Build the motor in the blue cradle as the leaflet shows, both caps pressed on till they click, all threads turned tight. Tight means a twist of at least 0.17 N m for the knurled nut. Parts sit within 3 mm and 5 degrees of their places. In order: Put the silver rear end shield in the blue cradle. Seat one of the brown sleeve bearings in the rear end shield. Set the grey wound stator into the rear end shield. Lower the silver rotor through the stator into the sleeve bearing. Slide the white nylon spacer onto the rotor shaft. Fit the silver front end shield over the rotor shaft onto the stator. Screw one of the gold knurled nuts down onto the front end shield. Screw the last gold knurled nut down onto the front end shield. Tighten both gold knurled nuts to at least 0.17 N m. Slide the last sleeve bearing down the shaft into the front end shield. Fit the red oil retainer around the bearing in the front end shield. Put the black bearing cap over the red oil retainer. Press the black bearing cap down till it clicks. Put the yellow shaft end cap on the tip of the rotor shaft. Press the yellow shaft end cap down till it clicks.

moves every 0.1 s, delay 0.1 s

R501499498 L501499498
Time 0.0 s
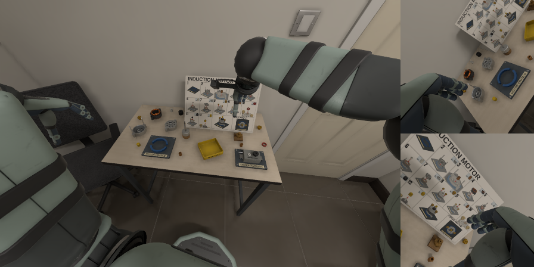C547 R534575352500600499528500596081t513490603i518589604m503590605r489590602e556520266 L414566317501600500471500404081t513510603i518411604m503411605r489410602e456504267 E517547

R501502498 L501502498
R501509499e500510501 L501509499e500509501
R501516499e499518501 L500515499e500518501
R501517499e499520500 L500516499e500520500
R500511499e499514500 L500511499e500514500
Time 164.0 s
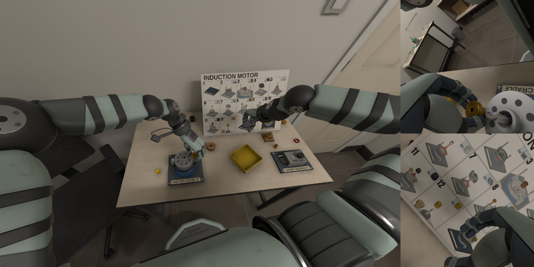C550 R554612352500600500486500599040t513513605i520566606m506566605r492534555e606543284 L496614315501600500425500567018t513476605i520445605m505446605r492464547e436537283 E484551

L500499498500552501500
L500499498500551501500
L500498498500536501500t499489497i499505499
L500498498500516500500t499488497i499506499
L499499498
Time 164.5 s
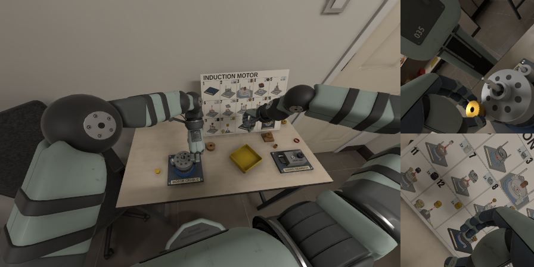C551 R554612352500600500486500599040t513513605i520566606m506566605r492534555e606543284 L496614314500600500486500599018t513476605i520445605m505446606r492464547e458538283 E484551

hold
Lt499491498i499504499m500504498
hold
L500499498500499500500t500494499i500502499m500502499
L500499498500497500500t500499500i500501500m500501500
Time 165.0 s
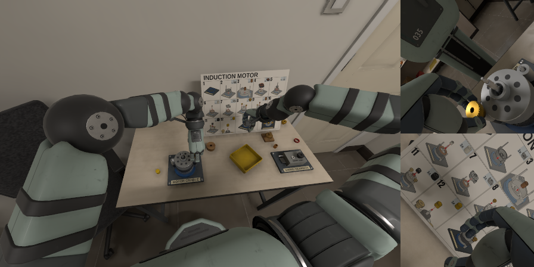C551 R554612352500600500486500599040t513513605i520566606m506566605r492534555e606543284 L496614314500600500485500599019t513477605i520445605m505446605r492464547e458538283 E484551

L499499498500494500500t500500499i500499500m500499500
L499499498500491500500t500500499
L499500499500482500500t500500499i500499500m500499500
L499500499500465500500t500501500i500499500m500499500
L498501498500451500500t500503500i500496500m500496500e444503501
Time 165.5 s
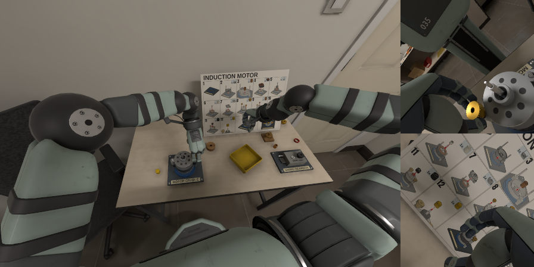C551 R554612352500600500486500599040t513513605i520566606m506566605r492534555e606543284 L496614314500600500457500590023t513479604i520444605m505445606r492464547e448537284 E484551

L498500498500445500500t500504500m500496500
L498500498500443501500t500503500
L500500498501443501500t500501500m500498500r500501503
L501500499501443500500t500499500r500501504
L500500499501444500500r500501505
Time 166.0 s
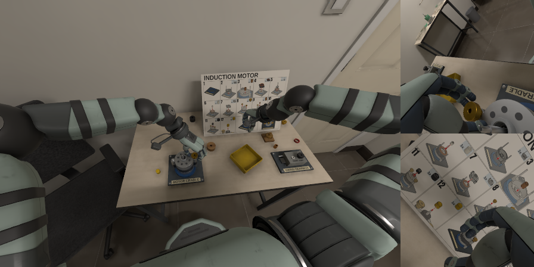C550 R554612352500600500486500599040t513513605i520566606m506566605r492534555e607543284 L496614314500600500401500510030t512483605i520440605m505440606r492465550e420539279 E484551

L500499499500444500500r500501505e483497489
L500499500500443500500t500499500r500501504
L500499500501443500500
L499499500501445501500e533479501
L500498500501447501500e546482505
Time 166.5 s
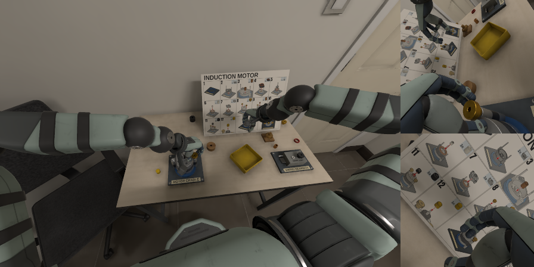C550 R554612352500600500486500599040t513513605i520566606m506566605r492534555e607543284 L496614314500600499438499421029t513481604i520440605m505440606r492466555e422533276 E484551

L500498500501447500500
L500498501501446500500
L499498501501444500500
L499498500501446500500
L500498499501465500500
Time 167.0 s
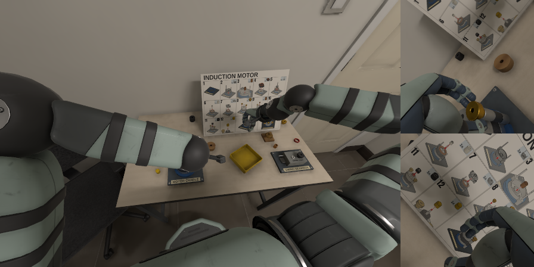C550 R554612352500600500486500599040t513513605i520566606m506566605r492534555e606543285 L496614315500600500529499404029t513481604i520440605m505440606r492466555e454526275 E484551

L499499499501486500500
hold
hold
L500500499500500500500
hold
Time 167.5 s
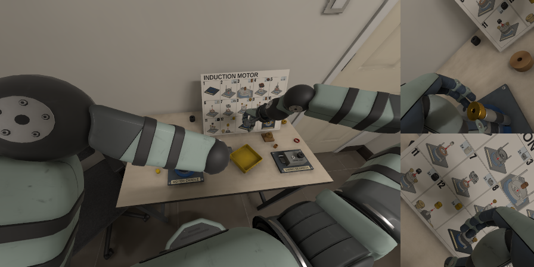C550 R554612352500600500486500599040t513513605i520566606m506566605r492534555e606542284 L496614315500600500540500408029t513481604i520440605m505440606r492466555e459526275 E484551

hold
L500499498
hold
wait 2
Lt500498500i500502500m500502500
Lt500495500i500505500m500506500
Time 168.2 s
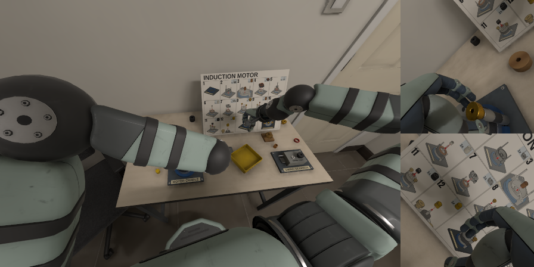C550 R554612352500600500486500599040t513513605i520566606m506566605r492534555e606542284 L496614315500600500540500408028t513481604i520440605m505440606r492466555e459526275 E484551

Li500505500
Lt500495500i500506500m500506500
Lt500501500i500506500m500501500
Lt500499500i500501500m500502499
Lt500494498i499502499m500504498
Lt501488497i499503498m500505498r500500498
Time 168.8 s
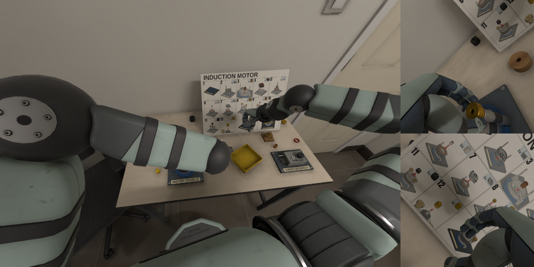C550 R554612352500600500486500599040t513513605i520566606m506566605r492534555e606542284 L496614315500600500540500408020t513478605i520446606m505445606r492466555e459526275 E484551

L500500498500503500500t501487496i499505498m500506498e500497498
L499500498500521500500t501488497r500500497e483491496
L499500498499540500500i499506499
L499500498499551499500r500500498e443496498
L499501498499553499500r500500498
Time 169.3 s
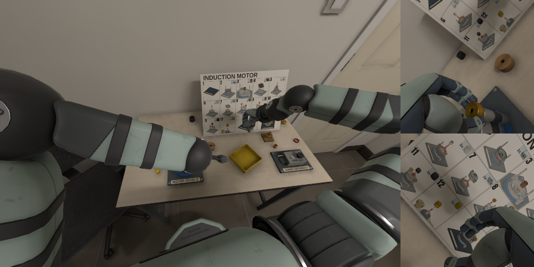C550 R554612352500600500486500599040t513513605i520566606m506566605r492534555e606543285 L496614315500600499494499400018t513477604i520446606m505445605r492466552e444524274 E484551

L499501497500552499500
L500501497500553499500r500500498
L500502497499553500500
L500502498499554500500
L500501498499553500500t500489497r500499498e484522508
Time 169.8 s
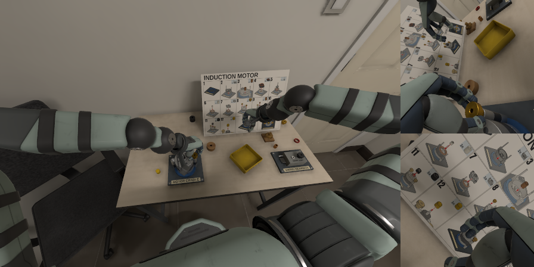C550 R554612352500600500486500599040t513513605i520566606m506566605r492534555e607543284 L497614315500600500416500446018t513477604i520446606m505446605r492466549e419533274 E484551

L500501498499553499500
L500501498499553499500
L500501498500553500500
L500501498500553500500t499489497r499499499
L500500498499554500500
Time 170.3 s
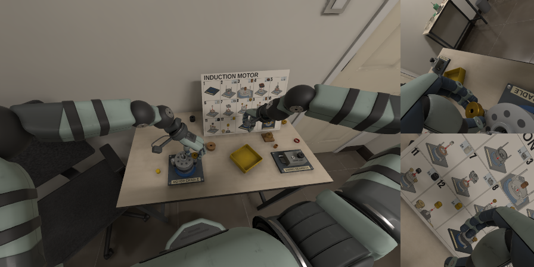C550 R554612352500600500486500599040t513513605i520566606m506566605r492534555e607543284 L496614315501600501407500537018t513477604i520446606m505446605r492465547e427537280 E484551

L501500499499553500500
L501500499500553501500
L501499498500552501500
L501499498500549501500
L501499499500532501500
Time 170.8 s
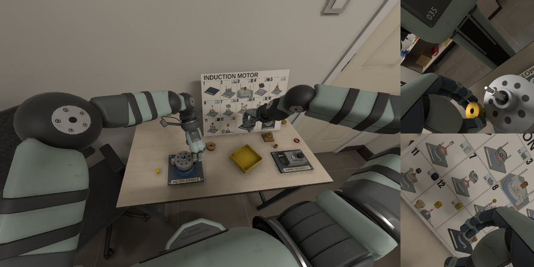C550 R554612352500600500486500599040t513513605i520566606m506566605r492534555e606543284 L496614314501600500474500597018t514477604i520446606m505446605r491464547e454537283 E484551

hold
hold
hold
L502499498500498501500t498491498i500504499m500504499
L501499498500496500500t499497500i500501500m500501500
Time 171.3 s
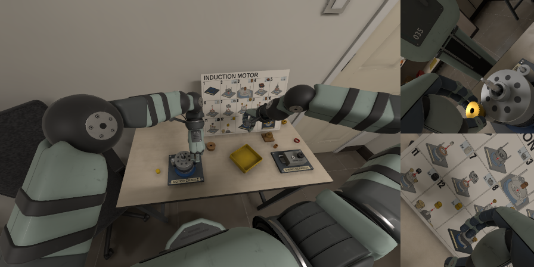C550 R554612352500600500486500599040t513513605i520566606m506566605r492534555e606543284 L496614314500600500484500599018t514477604i520446606m505446605r491464547e458538283 E484551

L501499498500492500500t500501500i500499500m500499500
L501500498500486500500
L500500498500470500500i499499500m500499500
L499500498500453500500t500500499i500499500m500498500
L498500498500444501500t500502500i500497500m500497500e439502497
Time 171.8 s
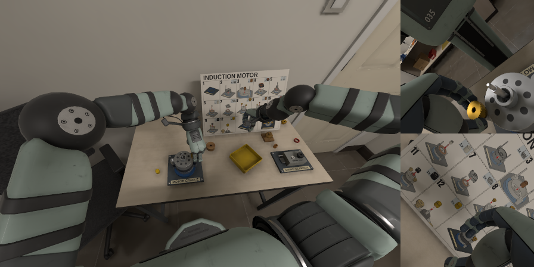C551 R554612352500600500486500599040t513513605i520566606m506566605r492534555e606543284 L496614314500600500445500583023t513480605i520445606m505445606r491464547e444537283 E484551

L498500498500443501500t501503500i500496500m500496500
L498500498500443500500i500497500
L500500499500443500500t500501500i500497500m500498500r500501503
L500500499500443500500t499499500i500499500r501502505
L500499500501442501500t499498500r501502505
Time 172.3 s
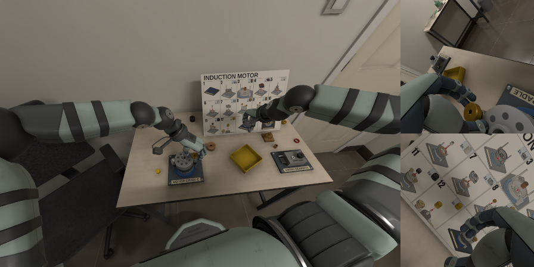C550 R554612352500600500486500599040t513513605i520566606m506566605r492534555e607543284 L496614314500600499400500495030t514483604i520440606m506441606r491466549e419538277 E484551

L500499500501443501500r500501505
L500499500501443500500r500500504
L500499500501445500500e528482500
L500499500501447500500e542484504
L500498500501446500500r500500501
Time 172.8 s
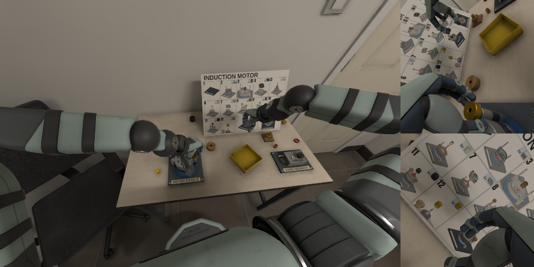C550 R554612352500600500486500599040t513513605i520566606m506566605r492534555e606543284 L496614314500600499451499413028t513481605i520440606m506441606r492466555e428529275 E484551

L500498500501445500500
L500498500501444501500
L499498500501444501500e562508504
L499498499501458500500e539515509
L499500499501480499500
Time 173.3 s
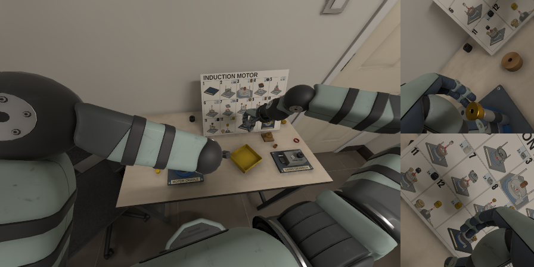C550 R554612352500600500486500599040t513513605i520566606m506566605r492534555e605543285 L496614315500600500540500408028t513481605i520440606m506441606r492466555e457527276 E484551

R498499499
L498500498500500500500
hold
hold
L499499498
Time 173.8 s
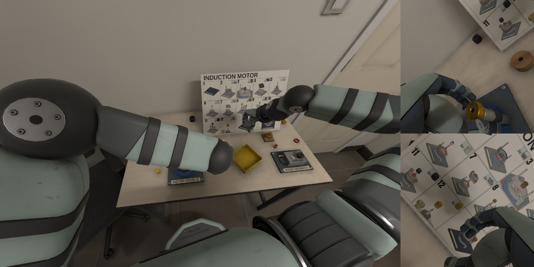C550 R554613352500600500486500599040t513513605i520566606m506566605r492534555e606543285 L496614315500600500543500410028t513481605i520440606m506441606r492466555e459528276 E484551

hold
hold
L499500499
L499500499
hold
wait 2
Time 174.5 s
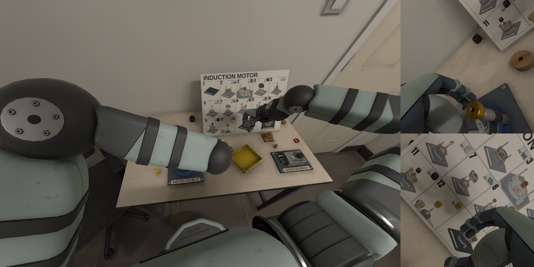C550 R554613352500600500486500599040t513513605i520566606m506566605r492534555e606543285 L496614315500600500543500410028t513481605i520440606m506441606r492466555e459528276 E484551

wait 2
Lt499498500i500504500m500503500
Lt499495500i500507500m500506500
Li500507500
Lt500495500i500507500m500506500
L499499498t500498499i500504499m500502499
L499500498t501494498i499505498m500503498r500500499
L499500498t501489497i499507497m499504497r500500497
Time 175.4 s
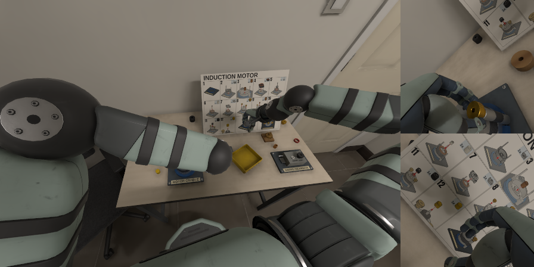C550 R554613352500600500486500599040t513513605i520566606m506566605r492534555e606543284 L496614314500600500543500410020t512478605i521445606m506446606r492466555e458528276 E484551

Lt501488497i499508497m499505498
L499499498500506500500e497496497
L499499498500525500500i498508498m500504499r500500498e479489493
L499500498499544500500r500500498
L499500497499552499500r500500498
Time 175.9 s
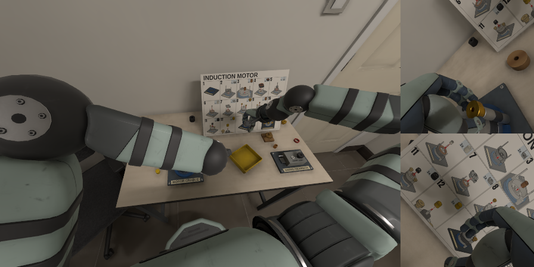C550 R554612352500600500486500599040t513513605i520566606m506566605r492534555e605543284 L495614314500600500521500402018t513477604i520445606m505447605r492466552e449525274 E484551

L499501497499553499500
L500501498500553499500i499510497r500500498
L500501498500553499500
L500502497499553499500e453529502
L500502497499554500500r500499498
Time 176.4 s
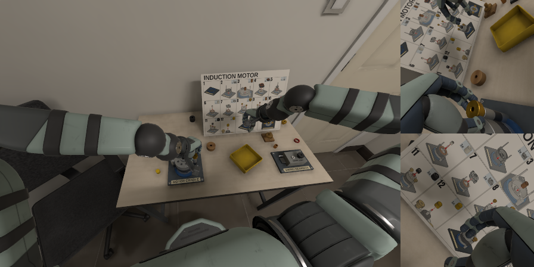C550 R554612352500600500486500599040t513513605i520566606m506566605r492534555e606543284 L496614314500600500433500426018t512476604i521445606m505446605r492466549e419534275 E484551

L499501497500554500500
L499501497500554500500
L499501497499554500500
L499501498499553500500r500499499
L499501498499553500500
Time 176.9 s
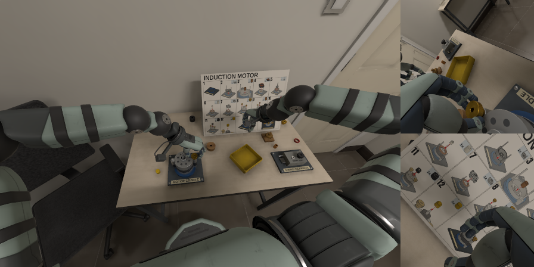C550 R554613352500600500486500599040t513513605i520566606m506566605r492534555e606543284 L496614314500600501401500513018t512476604i521446606m505446605r492465547e422538279 E484551

L499500498499553500500
L499500498499553500500
L499499498500554500500
L499499498500552501500
L499498498500546501500
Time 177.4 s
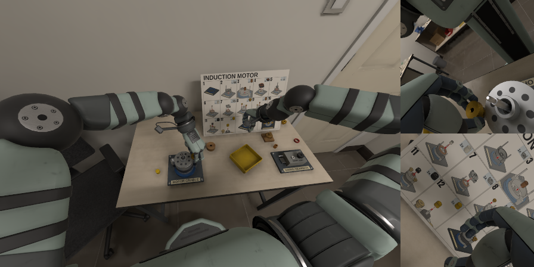C551 R554613352500600500486500599040t513513605i520566606m506566605r492534555e606543284 L496614314501600500454500589018t512477604i521446606m505447605r492464547e450537283 E484551

L499498499500527501500
hold
hold
hold
hold
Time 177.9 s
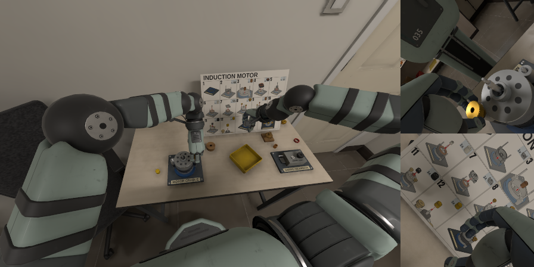C550 R554612352500600500486500599040t513513605i520566606m506566605r492534555e606542284 L496614314500600500486500599018t512477604i521446606m505447605r492464547e458537283 E484551

hold
hold
L499499498500498499500t501492498i498506498m500503499r500499500
L499499498500496499500t500497500i499502500m500501500r500499500
L499499499500492500500t500501500i500499500m500499500r500501500
L499499499500487500500r500501500
